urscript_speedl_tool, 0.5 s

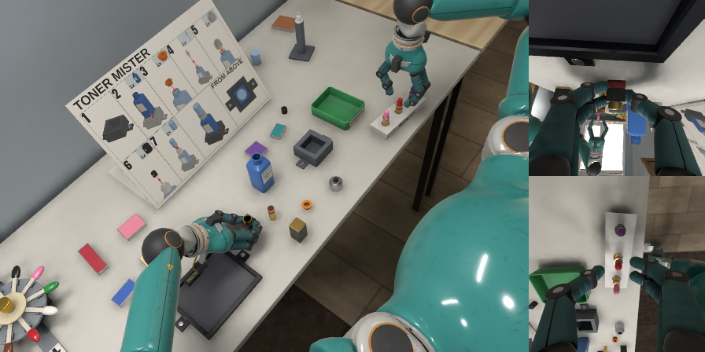R 206 786 768, 0 100 0, 76 0 -64, 35, tips 0 -26 146, 12 26 147, -12 26 146. L -158 842 483, 48 68 55, -76 1 65, 18, tips 0 17 145, 12 -19 146, -12 -19 146. Base. Camera 1665, -11 81 58, 99 14 0

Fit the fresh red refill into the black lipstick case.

speedl(in_tool([0.001, -0.001, 0.057, 0.00, 0.00, 0.00]), a=5) # right
rq_move(221) # right
set_thumb([0.000, 0.018, 0.000]) # right
set_index([0.000, -0.014, 0.000]) # right
set_middle([0.000, -0.014, 0.000]) # right
speedl(in_tool([0.000, 0.000, 0.000, 0.00, 0.00, 0.00]), a=5) # left
rq_move(248) # left
set_thumb([0.000, 0.000, 0.000]) # left
set_index([0.000, 0.000, 0.000]) # left
set_middle([0.000, 0.000, 0.000]) # left
set_base([0.000, 0.000, 0.000])
